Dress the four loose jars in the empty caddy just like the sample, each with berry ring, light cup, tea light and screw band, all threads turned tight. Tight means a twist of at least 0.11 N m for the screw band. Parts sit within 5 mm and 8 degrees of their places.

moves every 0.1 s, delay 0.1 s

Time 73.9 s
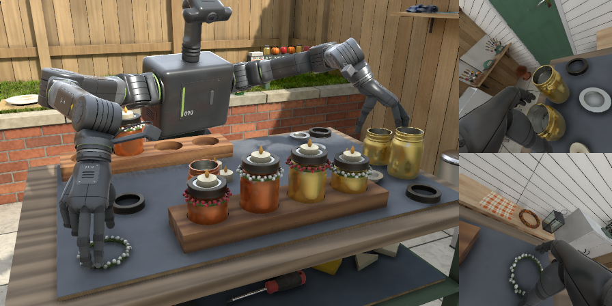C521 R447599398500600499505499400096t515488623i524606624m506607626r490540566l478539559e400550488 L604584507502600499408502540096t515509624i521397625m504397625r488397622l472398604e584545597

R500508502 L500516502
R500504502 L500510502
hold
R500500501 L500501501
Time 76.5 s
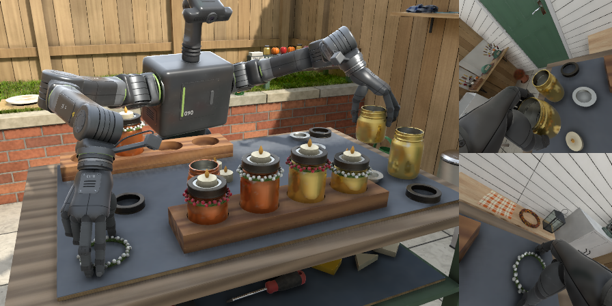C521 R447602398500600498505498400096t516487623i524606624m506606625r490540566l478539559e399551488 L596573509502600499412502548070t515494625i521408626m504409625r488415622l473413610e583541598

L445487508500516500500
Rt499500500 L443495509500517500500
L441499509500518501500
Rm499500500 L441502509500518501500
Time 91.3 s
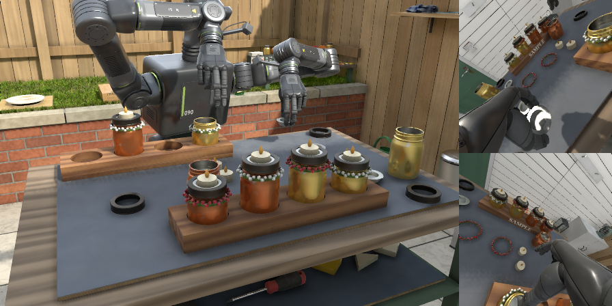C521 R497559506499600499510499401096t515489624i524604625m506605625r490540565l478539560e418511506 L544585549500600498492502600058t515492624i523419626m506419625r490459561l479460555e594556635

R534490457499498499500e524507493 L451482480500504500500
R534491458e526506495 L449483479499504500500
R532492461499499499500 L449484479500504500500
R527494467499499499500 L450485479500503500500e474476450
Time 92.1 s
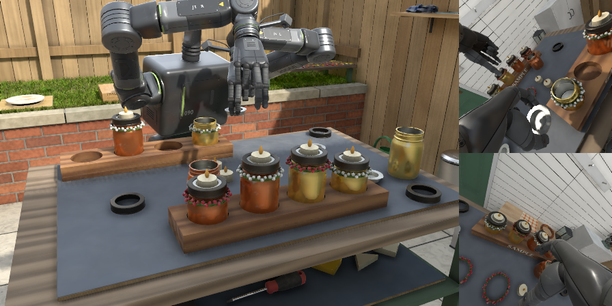C521 R518553480500600499514499401096t515489624i524604625m506605625r490540565l478539560e436515503 L504573531500600499503501600058t515492624i523419626m506419625r490459561l479460555e577535593

L456486481500504500500
L464489485500503500500
L475492490
L485494495499501501500
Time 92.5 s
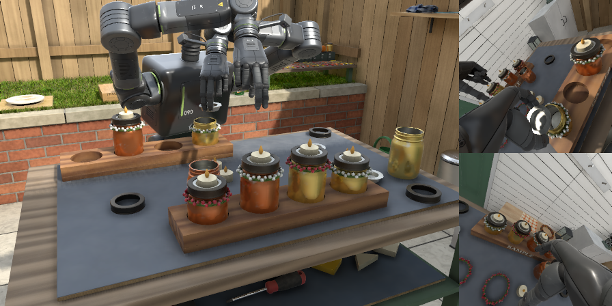C521 R518554479500600499514499401096t515489624i524604625m506605625r490540565l478539560e436515503 L487568524500600499508501600058t515492624i523419626m506419625r490459561l479460555e563529579

Lt499495500i501502500m500503500l500500499
hold
hold
hold
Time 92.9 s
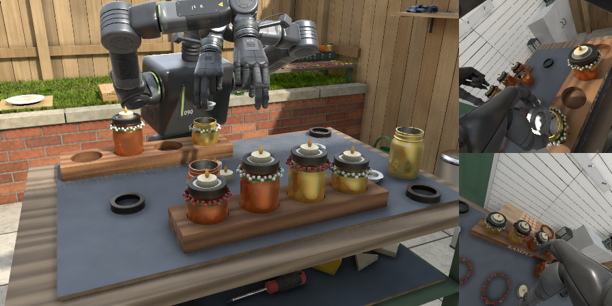C521 R518554480500600499514499401096t515489624i524604625m506605625r490540565l478539560e435515503 L484567522500600499508501600058t515492624i525419626m506418625r490459561l479460555e560528577

L500499501
hold
R501498502
L501499502
hold
R500499502
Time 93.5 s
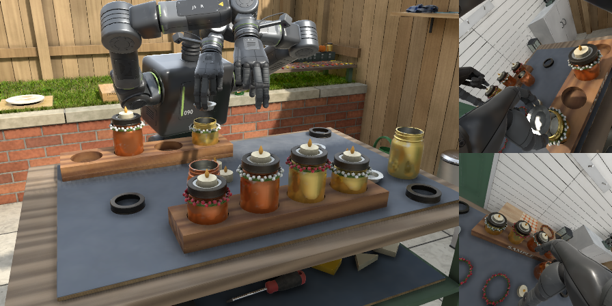C521 R519553480500600499514499401096t515489624i524604625m506605625r490540565l478539560e436515503 L484567522500600499508502600058t514492624i525419626m506418625r490459561l479460555e560529577

hold
hold
L500502501
L500507501t501495500i499502500
L499512500
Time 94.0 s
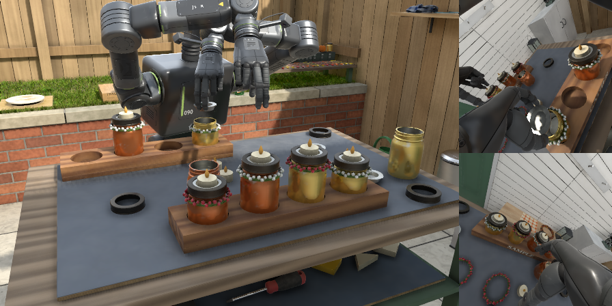C521 R519553480500600499514499401096t515489624i524604625m506605625r490540565l478539560e436515503 L484568522500600498508502600058t514492624i525419626m506418625r490459561l479460555e560529577

L499516500
L499517500e500504498
L499516501e500504498
L500511501
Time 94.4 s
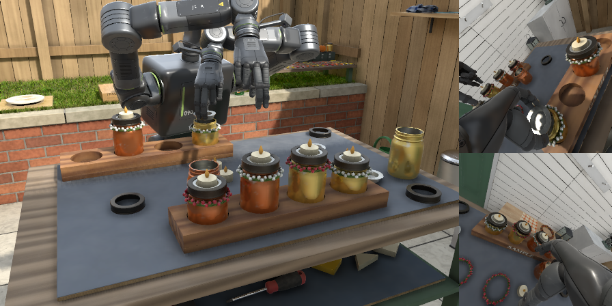C521 R519554480500600499514499401096t515489624i524604625m506605625r490540565l478539560e436515503 L484575522500600499508501600058t515492624i524419626m506419625r490459561l479460555e561531576

L500507501
L500504502
hold
hold
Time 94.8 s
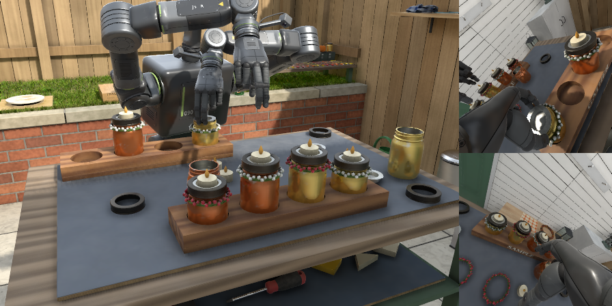C521 R519553480500600499514499401096t515489624i524604625m506605625r490540565l478539560e436515503 L484577522499600499508501600058t515492624i524419626m506419625r490459561l479460555e561532575

Rt500504501i500498500m500498500 L500501501t500496500m500502500
Rt500510501i500493501m500492500 Lt500498500i500501500m500501500
Rt500514500i500489500m500488500 L500501501t500501500i500499500m500499500
Rt500511500m500488500 Lt500501500
Rt500510500m500488500 Lt500502500i500498500m500498500
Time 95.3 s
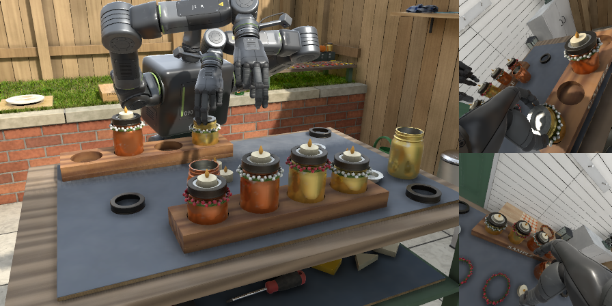C521 R519553480500600499514499401082t515499625i523595627m506597625r490540565l478539560e436516503 L484577522499600499508501600059t515493624i524419626m506418625r490459561l479460555e561532575

Rt500512500i500494499m500488500 Lt500502500i500497500m500497500
Rt500505500i500489500m500489500 L500494501t500504500i500494500m500494500
Rt500503500i500488500m500495500 L501486502t500506500i500492500m500492500r500500502l500500502
Rt500503500i500495500m500496500 L503473504500499499500t500504500l500500503
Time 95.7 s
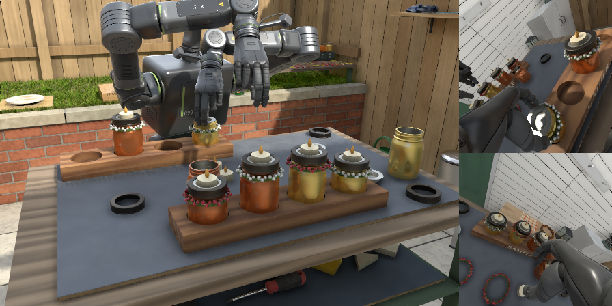C521 R519554480500600499514499401057t515512625i523586625m506582625r490540565l478539560e436516503 L484577522500600499508501600066t515496624i524415626m506415625r490459561l479460555e561532575

Rt500503500i500497500m500498500 L508465508500498499500t500501500
Rt500499500i501500500m500499500 L520462515500496500500t500498500r500500502
R501499502t500503500i500496500m500498500r500500499l501500499 L532467523500493500500l500500502
R505502504500498500500t500502500i500499500m500499500r500500501l501500500 L541475529500491500500r500500502
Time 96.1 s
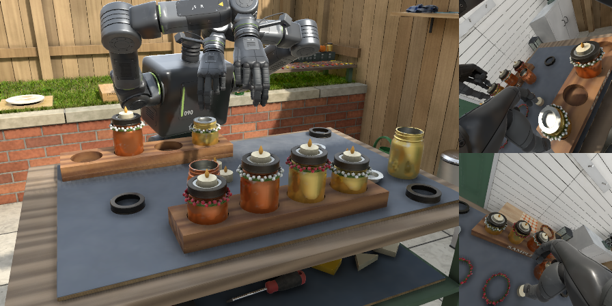C521 R518553480500600499514499401051t515514625i524580625m506579625r490540565l478539560e436515503 L488565525500600499505501600075t515499624i524409626m506409625r490459563l479460557e562527580

R511505506500496500500t500504500i500498500m500498500r499500500l500500499 L543483532500490500500e529496540
R521510510500492500500t500501500i500501500m500501500r500500501l500499500 L545489533500490500500r500501501l500501501
R531514514500488500500t500499500 L544492533500490500500r500501501
R539519518500484500500t500499500 L545495533500490500500
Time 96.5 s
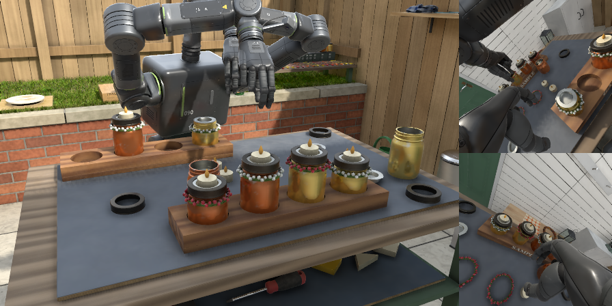C521 R523556482500600499520499402046t515516625i524578625m506577625r490540566l479539559e439517503 L505557537500600498492502600074t515498624i524409626m506408625r490459565l478460559e573526596

R542521519500483500500e528510502 L545496533501490499500l501500500
R544522520500482500500e530511503 L545496533501490499500
R544522520499482500500e531514503 L545496533500490500500
R544522520499482499500e531517503 L545496533500490500500
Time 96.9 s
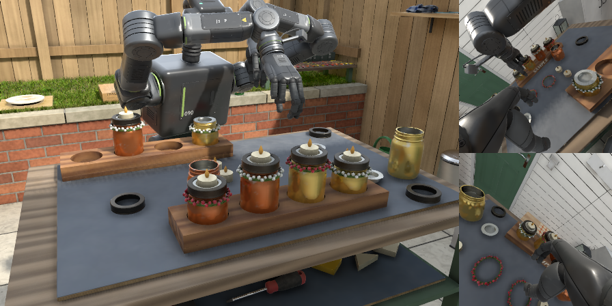C521 R540565489500600499542499409048t515515625i524579625m506579625r491540566l479539559e450521503 L524556550500600498478502597074t515498624i524409626m506408625r490460566l479461560e584530614

R543523520500482499500e532519504 L544497532501490499500
R543523519500482499500e531519506 L544496531501490499500
R542522518500482499500 L543495531500490500500
R543523519500482499500 L540496530500491500500
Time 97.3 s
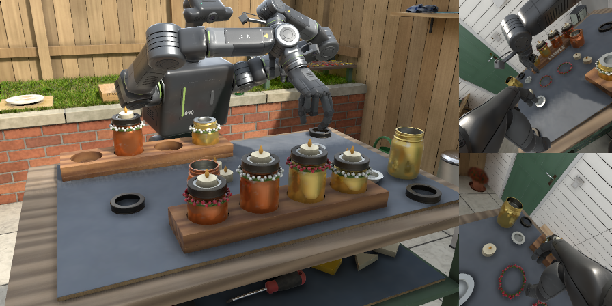C521 R559574497500600499564499423048t515515625i524579625m506579625r491540566l479539559e463528505 L543554564501600498464502593074t515498624i524409626m506408625r490460566l479461560e589538634

R542522519500483499500 L535497526501492499500
R539520517500484499500e534536510 L525498519501494499500
R534517514500486499500e530538510 L515498512500496500500
R524513510500489499500 L506498505500498500500e499504510
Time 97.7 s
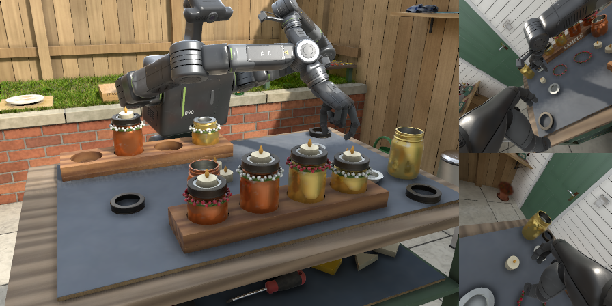C521 R577584505501600499581499441048t515515625i524579625m506579625r491540566l479539559e477539509 L558554575501600499453502588074t515498624i524409626m506408625r490460566l479461560e590546649

R514508506500493499500 Le499500504
R505502503
hold
hold
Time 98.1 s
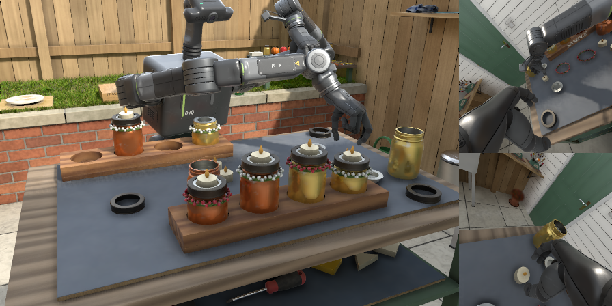C521 R584588508501600500587499451048t515515625i524579625m506579625r491540566l479539559e483547512 L560553576500600498452502588074t515498624i524409626m506408625r490460566l479461560e589546651

hold
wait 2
R498498500 L498498500
R497498499 L497498500
hold
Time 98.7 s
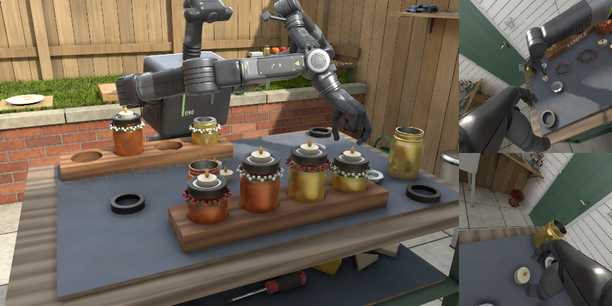C521 R584588508501600499587499451048t515515625i524579625m506579625r491540566l479539559e483547512 L560553576500600499452501588074t515498624i524409626m506408625r490460566l479461560e590546651

hold
hold
R499504501
R500511502
R499519501
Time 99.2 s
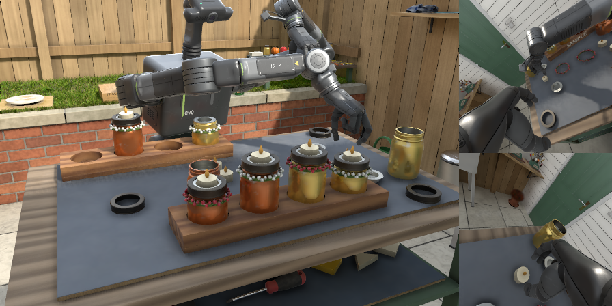C521 R584588508501600499587498451048t515515625i524579625m506579625r491540566l479539559e483547512 L560553576501600499452502588074t515498624i524409626m506408625r490460566l479461560e590546651

R499523501
R498520500e502517496
R499514501e502516498
Re503509500
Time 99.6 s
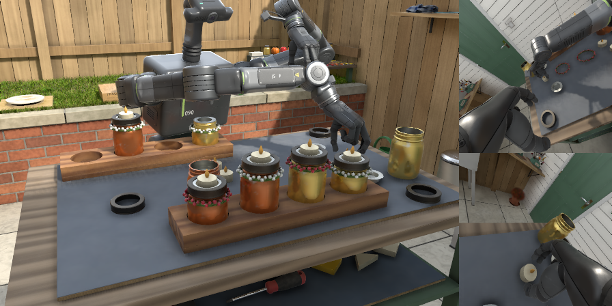C521 R584597508501600499587499451048t515515625i524579625m506579625r491540566l479539559e483552510 L560553576500600499452501588074t515498624i524409626m506408625r490460566l479461560e590546651

R498500501 L498499500
hold
hold
Rt500503500i500497500m500497500
